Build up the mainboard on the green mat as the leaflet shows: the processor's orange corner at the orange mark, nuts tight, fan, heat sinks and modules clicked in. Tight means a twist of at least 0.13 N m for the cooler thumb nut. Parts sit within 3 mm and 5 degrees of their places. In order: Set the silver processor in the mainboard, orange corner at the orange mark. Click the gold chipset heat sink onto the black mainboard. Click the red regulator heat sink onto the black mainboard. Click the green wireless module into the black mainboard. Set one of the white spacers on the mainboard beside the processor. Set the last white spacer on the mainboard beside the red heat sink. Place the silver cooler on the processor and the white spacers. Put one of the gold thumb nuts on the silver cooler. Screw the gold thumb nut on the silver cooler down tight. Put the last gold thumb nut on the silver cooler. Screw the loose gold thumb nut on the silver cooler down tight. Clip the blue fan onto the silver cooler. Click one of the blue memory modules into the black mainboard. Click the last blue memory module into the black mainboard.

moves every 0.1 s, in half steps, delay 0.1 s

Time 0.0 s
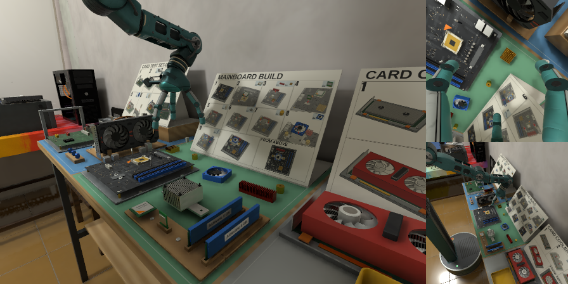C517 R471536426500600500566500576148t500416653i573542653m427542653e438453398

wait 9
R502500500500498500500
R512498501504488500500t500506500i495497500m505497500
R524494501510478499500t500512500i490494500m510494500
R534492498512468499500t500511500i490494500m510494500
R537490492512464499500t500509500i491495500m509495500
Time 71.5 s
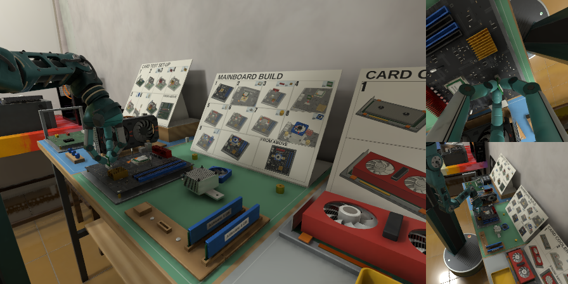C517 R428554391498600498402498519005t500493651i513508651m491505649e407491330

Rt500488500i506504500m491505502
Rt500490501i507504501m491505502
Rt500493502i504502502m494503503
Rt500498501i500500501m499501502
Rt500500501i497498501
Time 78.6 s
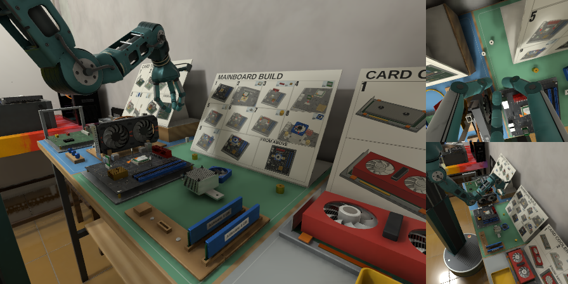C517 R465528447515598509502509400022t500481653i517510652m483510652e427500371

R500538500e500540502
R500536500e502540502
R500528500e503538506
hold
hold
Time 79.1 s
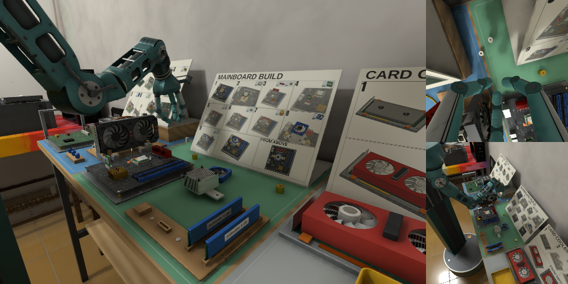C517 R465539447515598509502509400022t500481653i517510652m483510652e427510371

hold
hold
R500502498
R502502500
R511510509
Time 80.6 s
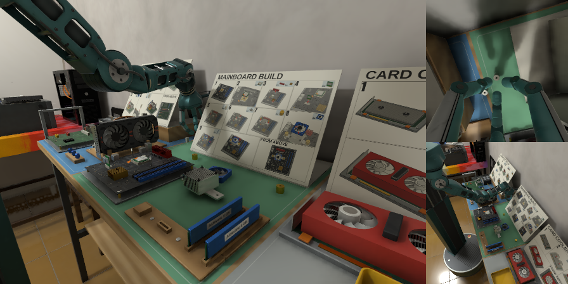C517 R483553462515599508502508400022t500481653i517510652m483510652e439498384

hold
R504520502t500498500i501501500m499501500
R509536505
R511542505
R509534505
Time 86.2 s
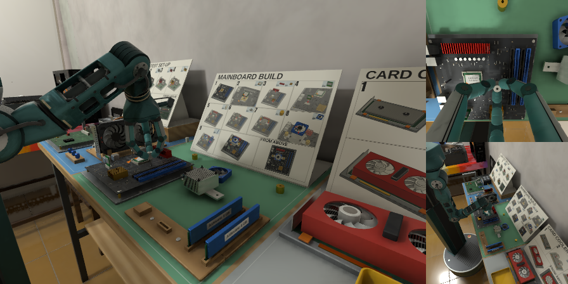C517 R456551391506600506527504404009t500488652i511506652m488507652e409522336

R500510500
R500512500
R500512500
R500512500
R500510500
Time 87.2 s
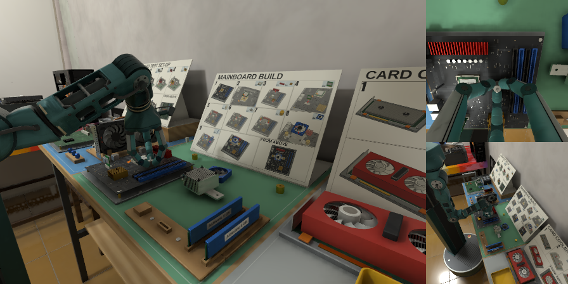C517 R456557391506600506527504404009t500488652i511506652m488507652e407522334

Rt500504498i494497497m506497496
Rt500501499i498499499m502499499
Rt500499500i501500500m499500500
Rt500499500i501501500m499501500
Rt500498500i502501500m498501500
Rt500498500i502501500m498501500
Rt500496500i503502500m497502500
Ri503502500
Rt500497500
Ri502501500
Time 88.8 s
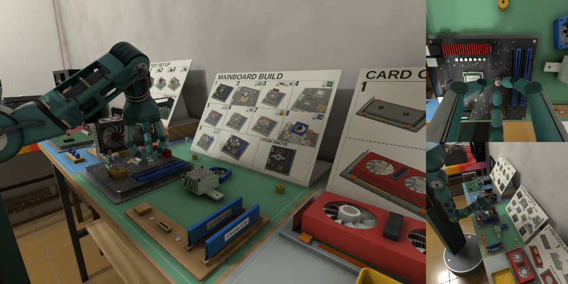C517 R456550393506600506525504403021t500481652i517510652m484509652e410522337

R509466598498524504500
R510468604498524504500
R510468602498524504500
R510470602498526502500
R510470604500526502500
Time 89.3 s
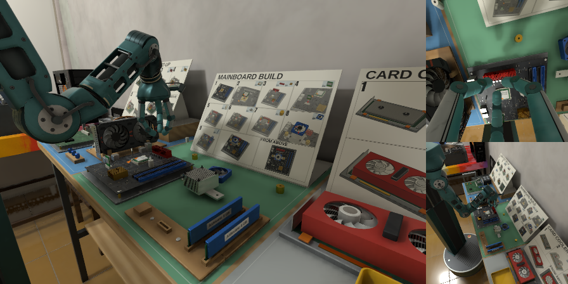C517 R458541417503600502505502400021t500481652i517510652m484509652e423518354

R510470604500526502500
R512472603498526502500
R512476603498524502500
R515486599500522502500
R525520582500514500500
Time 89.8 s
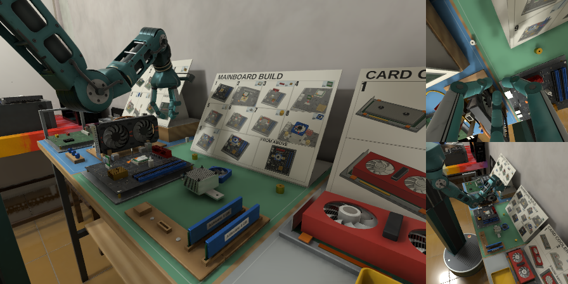C517 R461534445500600499481500402021t500481652i517510652m484509652e430507377

R536556564
R542578550502500500500
R543580539
R535568528
R527550521
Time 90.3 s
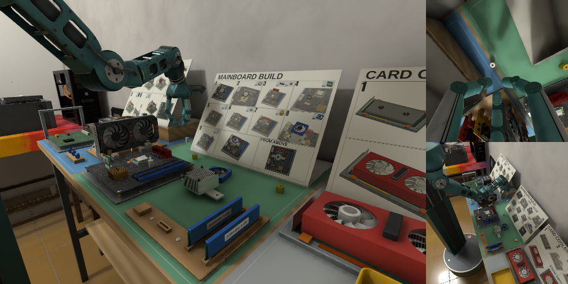C517 R470546462499600499475498403021t500481652i517510652m484509652e435497388

R515528510
hold
hold
hold
hold
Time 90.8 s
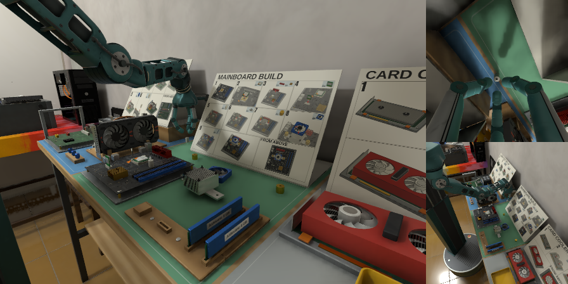C517 R473553465499600500475499403021t500481652i517510652m484509652e437494390

R500518500t500498500i501501500m498501500
R500536498
R500542498
R500536500
R500522500
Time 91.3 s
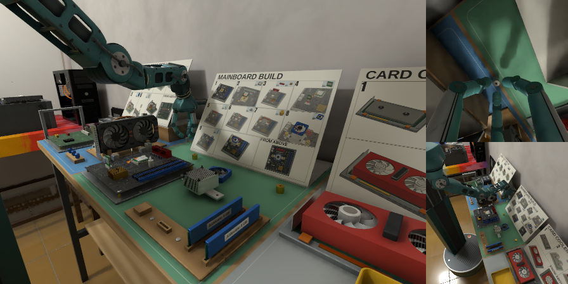C517 R473559465499600500475499403024t500479652i518510652m482510652e438494390

hold
hold
hold
Rt500502500i498499500m502499500
Rt500504500i496497500m504498500
Rt500504500
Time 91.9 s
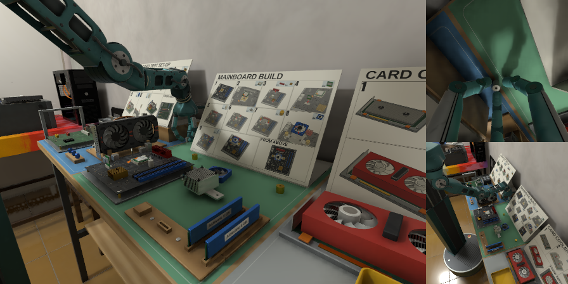C517 R473562465499600500475500403023t500480652i517510653m483510652e438494390

Rt500504500i495497500m504498500
Rt500504500i495497500m504498500
Rt500504500i495497500m504498500
Rt500504500i495497500m504498500
Rt500501499i498499498m502499499
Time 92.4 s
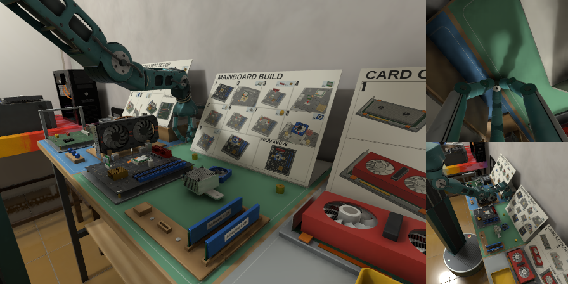C517 R473562465500600500475500403011t500486653i511506653m487507653e438494390

Rt500504498i494496496m506497497
Rt500506497i491495494m509495495
Rt500506497m508495495
hold
hold
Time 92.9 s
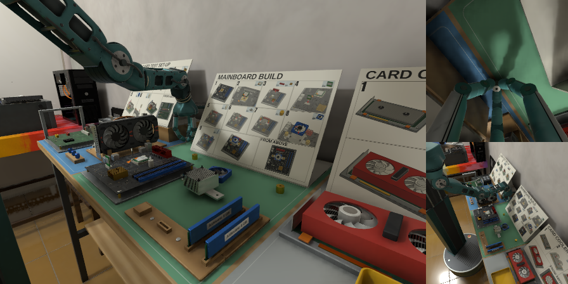C517 R473562465499600500475500403009t500487652i510506652m488507652e438494390

R500476500
R500452498
R491432489
R477426478
R464416466
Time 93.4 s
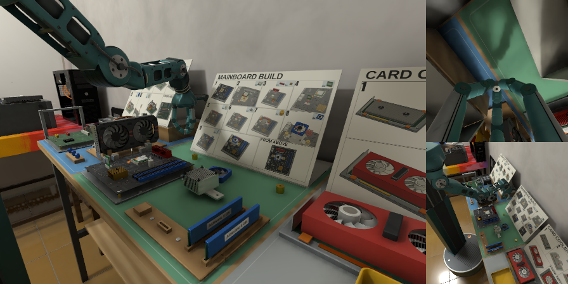C517 R472551463500600500475500403009t500487652i510506652m488507652e437496389

R457412457
R451420445498496500500
R450434435498488500500
R447460422496474502500
R443486410496458502500
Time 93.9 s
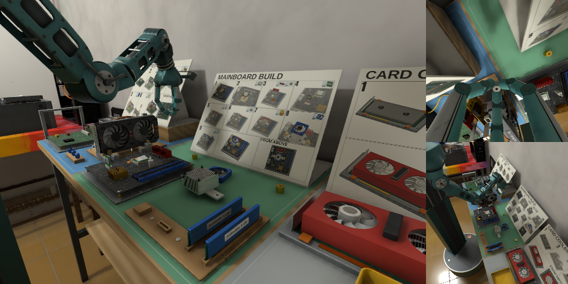C517 R460531450500600501481501402009t500487652i510506652m488507652e431504381

R443506404496450502500
R445518404496450502500
R447532407496450504500
R450542411496450504500
R452552415498450504500
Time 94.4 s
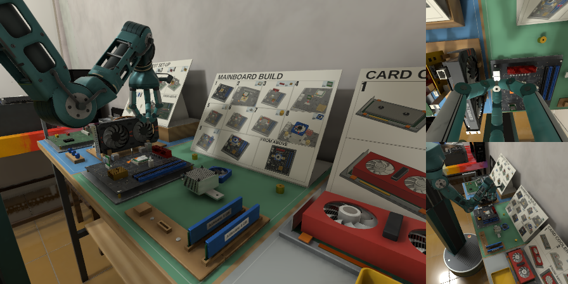C517 R446535425499600499524499403009t500487652i510506652m488507652e424515364

R455556425498454504500
R467554443498468502500
R480544468498484502500
R490528485
hold
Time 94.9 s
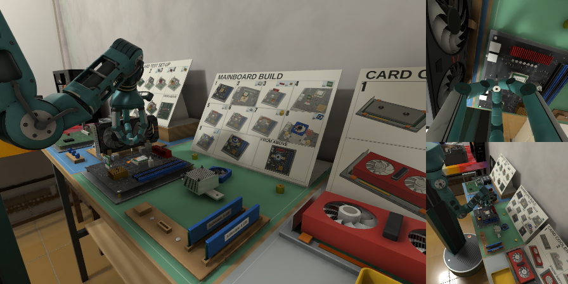C517 R437548410498600498550499414009t500487652i510506652m488507652e416521348

R502500500500500500500
hold
R500500500
R500502502502500498500
R500504502
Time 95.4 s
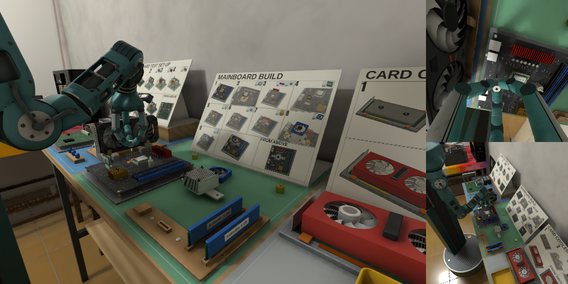C517 R437548410498600498550499414009t500487652i510506652m488507652e415521347

R500508502502500498500
R500510500
R500512500
R500512500
R500512500
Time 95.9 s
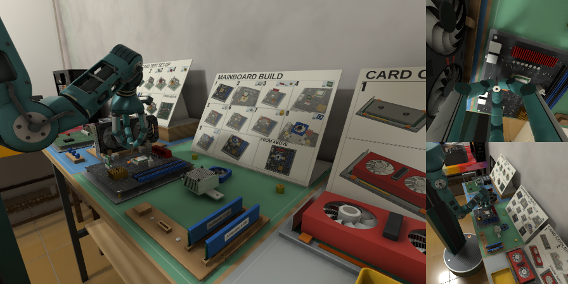C517 R437551411499600499550499414009t500487652i510506652m488507652e415521346

R500510500
R500510500
R500512500
R500512500
R500510500
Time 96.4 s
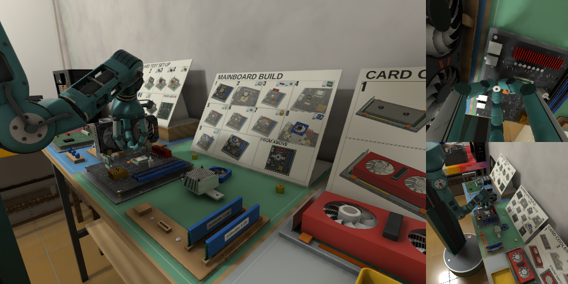C517 R437553411499600499550499414009t500487652i510506652m488507652e414521345

R500510500
R500512500
R500512498
R500510498
R500506500
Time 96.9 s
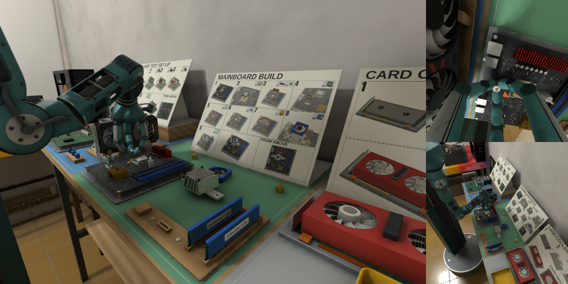C517 R437556411499600499551499414009t500487652i510506652m488507652e413521344

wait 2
R500500500
Rt500504498i494497497m506496497
Rt500501499i498499499m502499499
Rt500499500i501500500m499500500
Rt500499500i501501500m499501500
Rt500498500i502501500m498501500
Rt500497500i502501500m498501500
Rt500497500i503502500m497502500
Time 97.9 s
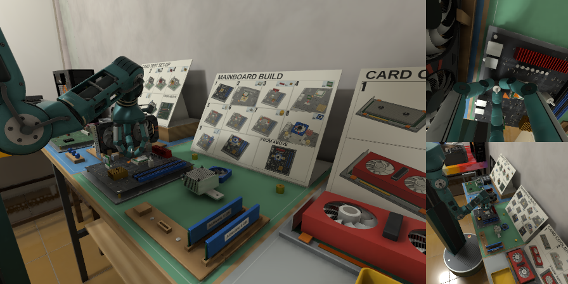C517 R437557411499600499551499414013t500485652i512507652m487508652e413522343

Ri504502500
Rt500498500
hold
R500498500
R500486500
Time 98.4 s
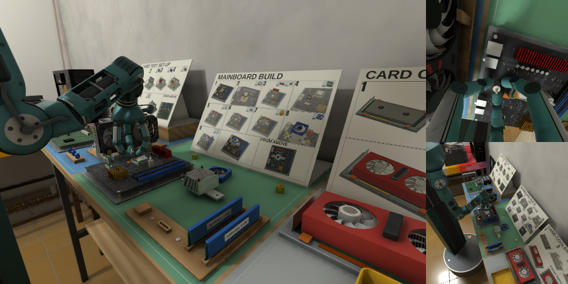C517 R437557411499600499551499414020t500481652i516509652m484509652e413522343

R500472500
R500464500
R500462500
R500474500
hold
